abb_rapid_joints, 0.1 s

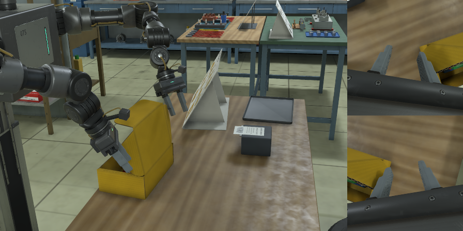R joints 101 53 -118 120 -47 -24 -52, 539 -296 176, 47 18 -87, 36 -93 0, 50. L joints 92 29 -104 101 -51 -17 -61, 606 117 178, 39 -31 -87, -63 -78 0, 50. Torso joints 791. Base. Camera 896 -1258 726, -20 90 -37, 98 21 -3
T_ROB_R: MoveAbsJ [101.3,53.4,-118.4,120.4,-46.8,-23.7,-52.0], vmax, fine, tool0;
T_ROB_R: g_MoveTo 50.3;
T_ROB_L: MoveAbsJ [92.1,29.5,-104.0,101.5,-50.9,-16.6,-61.3], vmax, fine, tool0;
T_ROB_L: g_MoveTo 49.6;
Set_torso [790.9];
Set_base [0.0,0.0,0.0];

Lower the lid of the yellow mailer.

T_ROB_R: MoveAbsJ [101.3,51.7,-118.2,123.1,-48.2,-25.8,-47.8], vmax, fine, tool0;
T_ROB_R: g_MoveTo 51.1;
T_ROB_L: MoveAbsJ [92.0,28.6,-103.6,104.4,-52.1,-18.6,-58.0], vmax, fine, tool0;
T_ROB_L: g_MoveTo 50.6;
Set_base [-0.1,0.0,0.0];
